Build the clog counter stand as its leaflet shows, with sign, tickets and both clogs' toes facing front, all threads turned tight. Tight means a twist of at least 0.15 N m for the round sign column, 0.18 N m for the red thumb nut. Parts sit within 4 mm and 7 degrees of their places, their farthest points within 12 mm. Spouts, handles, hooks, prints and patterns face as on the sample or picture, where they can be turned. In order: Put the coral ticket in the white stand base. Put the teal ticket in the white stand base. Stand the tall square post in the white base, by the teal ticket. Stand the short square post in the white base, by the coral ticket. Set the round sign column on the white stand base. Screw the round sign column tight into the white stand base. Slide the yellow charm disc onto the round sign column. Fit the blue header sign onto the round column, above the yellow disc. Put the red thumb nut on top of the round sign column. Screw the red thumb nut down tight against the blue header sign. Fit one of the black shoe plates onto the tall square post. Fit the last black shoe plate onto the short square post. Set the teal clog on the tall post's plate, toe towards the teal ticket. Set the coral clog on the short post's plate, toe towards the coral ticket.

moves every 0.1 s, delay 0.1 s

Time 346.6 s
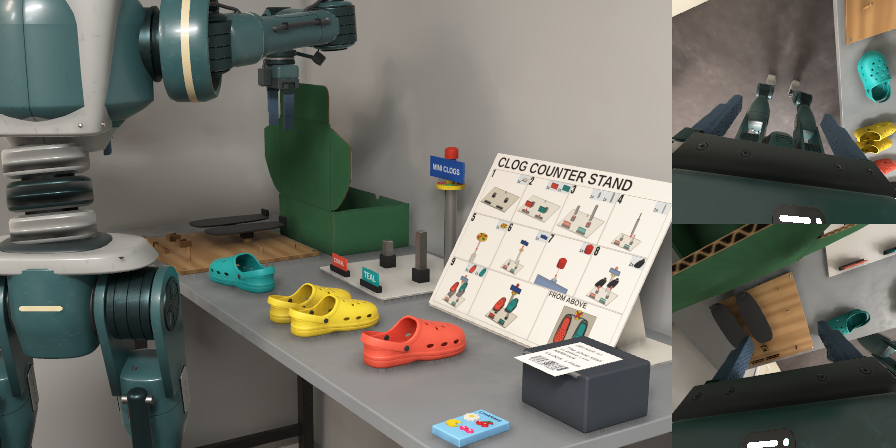C512 R468553751500600500540500408090e497497682 L379552676500600499600500501110e307483690

R484567507501495500500
R484566507501495501500
R484563507501495500500
R486552506500496500500
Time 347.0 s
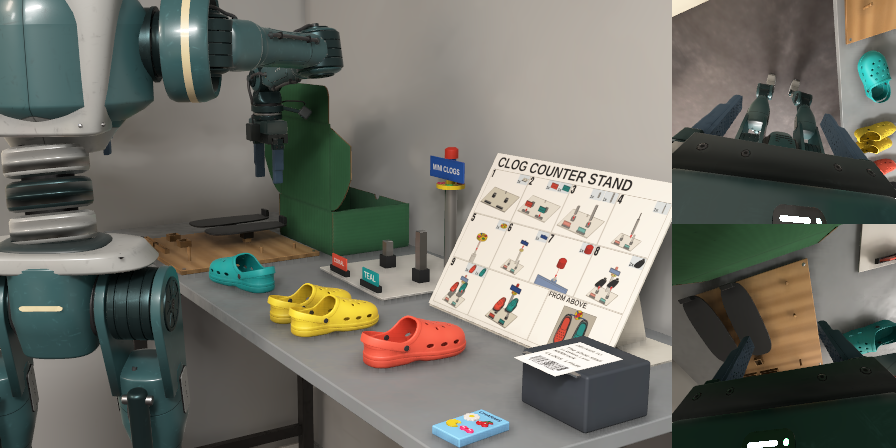C512 R461582753500600500547500412090e490510687 L379552676500600500600500501110e307483690

R490538505500497500500
R495520503
hold
hold
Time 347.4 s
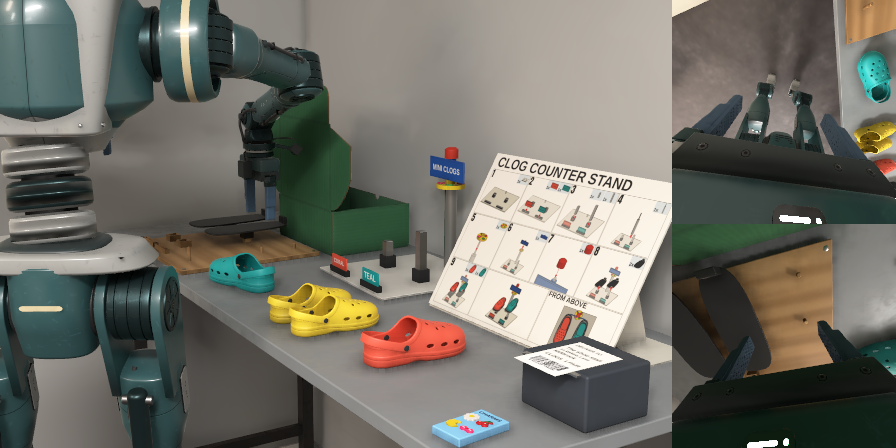C512 R456599755500600499551499414090e482519690 L379552676500600499600500501110e307483690

hold
hold
R500500500 B501500500
B507504500
B518511500
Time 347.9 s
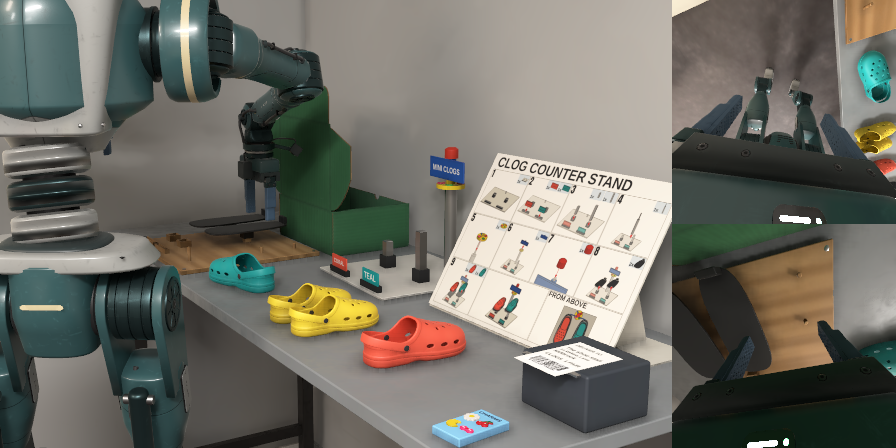C512 R457599755500600500551500414090e482519690 L379552676500600499600500501110e307483690

B531518500
B542524500
B549528500
B551529500
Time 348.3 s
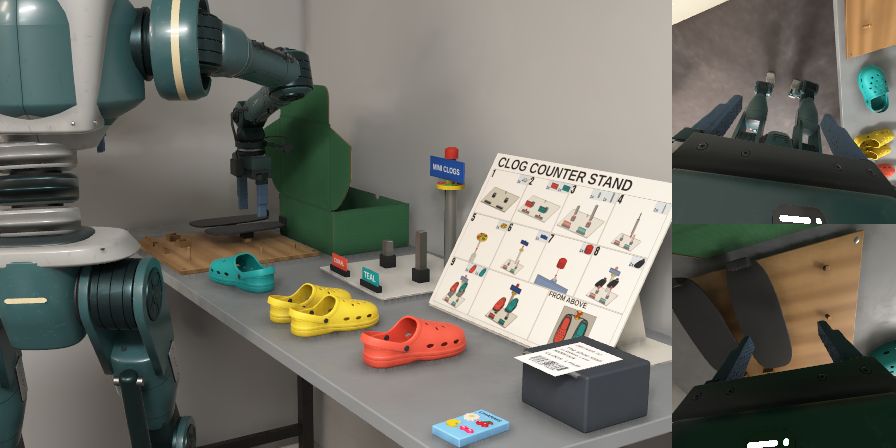C512 R450599767500600500551500414090e475519701 L372552687500600500600500501110e300483702

R500500500 B549528500
B543524500
B534519500
B522512500
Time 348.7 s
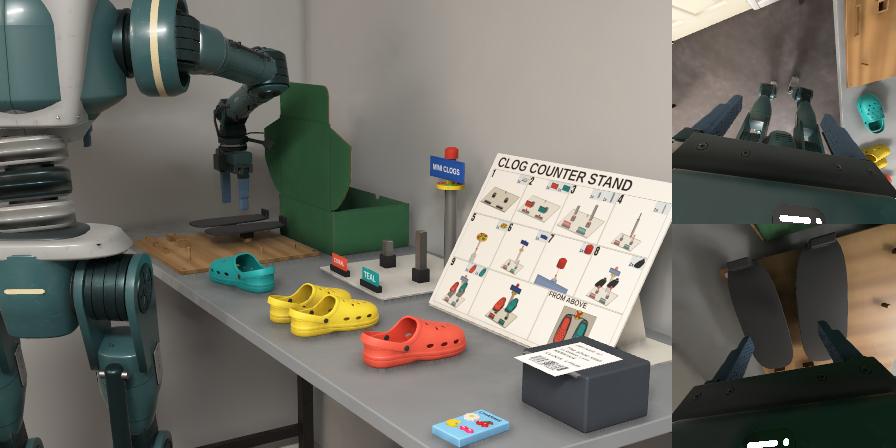C512 R437600788500600500551500414090e463519722 L360553709500600499600500501110e288483723

B509505500
hold
hold
R500506499 B501500500
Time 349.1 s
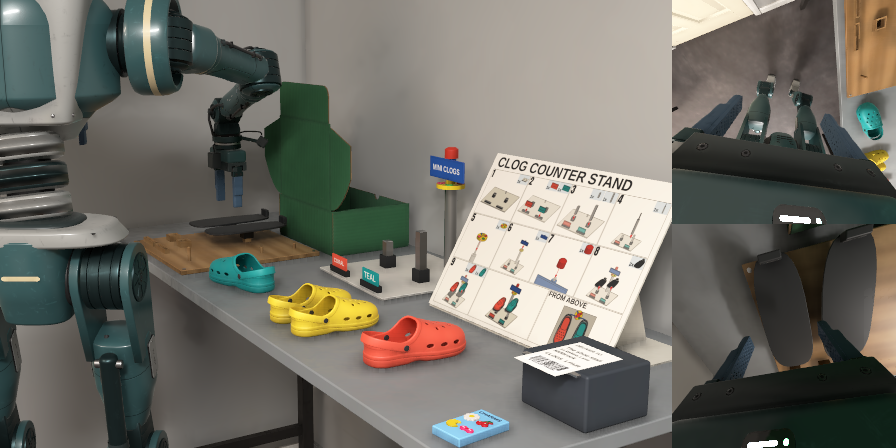C512 R434599794500600500551500414090e460519728 L357552714500600499600500501110e284483729

R500513500
R500521499
R500524498
R501522499501501500500
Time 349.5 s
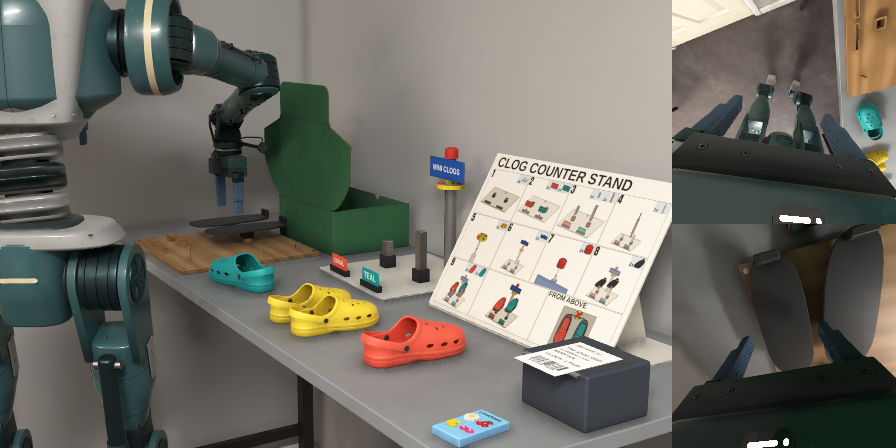C512 R434604794500600500551500414090e459521728 L357553715500600499600500501110e285483729

R500516500
R500509500
R500503500
hold
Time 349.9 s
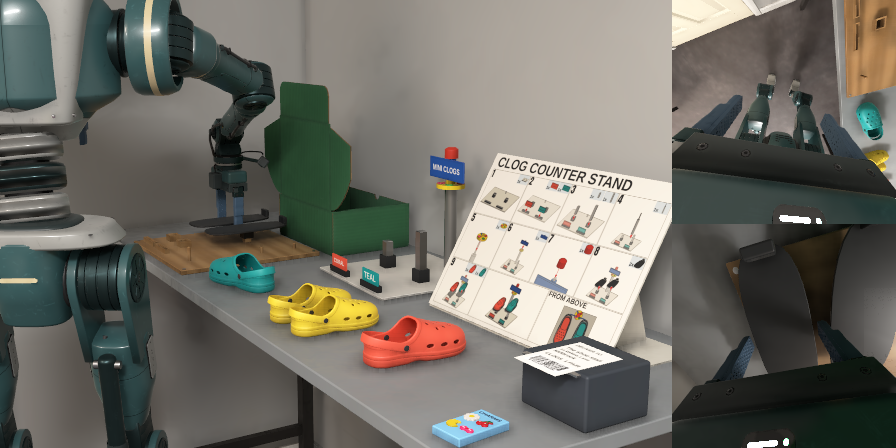C512 R435612793500600500550500413090e456525728 L357552715500600499600500501110e285483729

R500499500500500500460
R500500500500500500460
R500500500500500500460
R500500500500500500460
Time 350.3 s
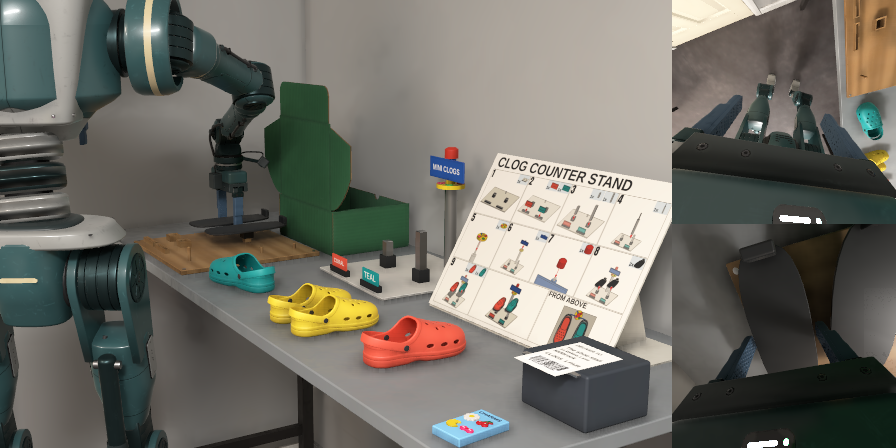C512 R435612793500600500550500413079e456525728 L357552715500600499600500501110e285483729

R500500500500500500490
R500500500500500500490
R500500500500500500490
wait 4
R500486500
R500472496
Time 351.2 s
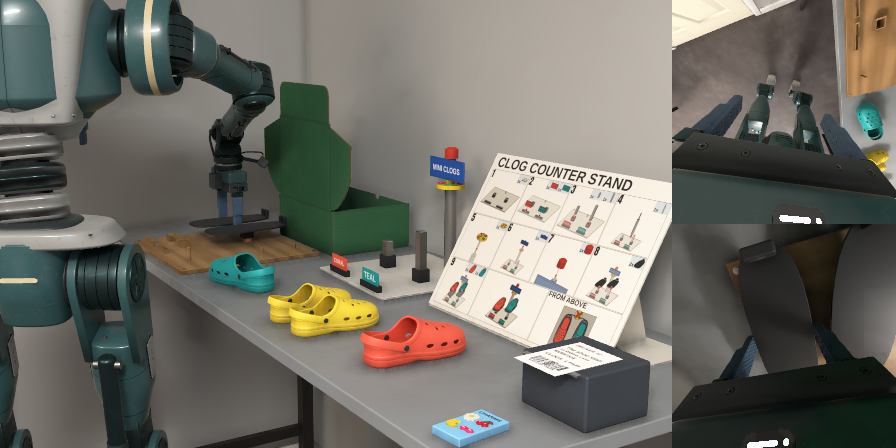C512 R435611793500600500550500414077e456526728 L357552715500600499600500501110e285483729

R499466481
R498470464
R497476450
R496484439
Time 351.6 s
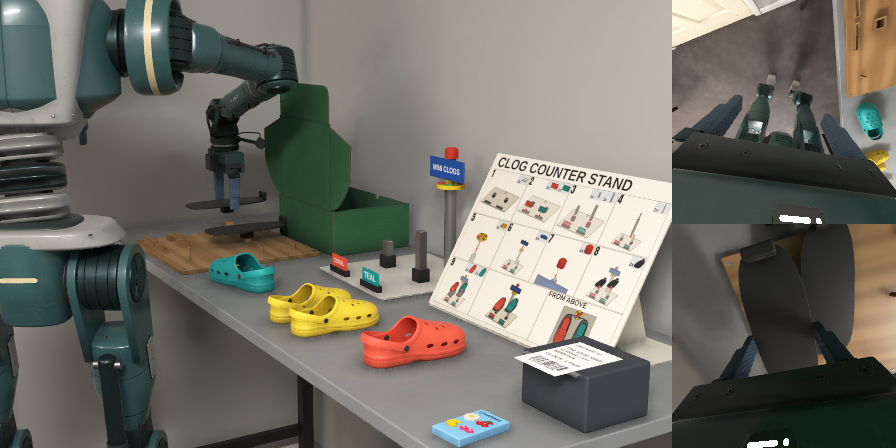C512 R434598783500600501550501414077e468517724 L357552715500600499600500501110e285483729

R496492432
R495496429
R495497429
R495497430498500500500e523495470
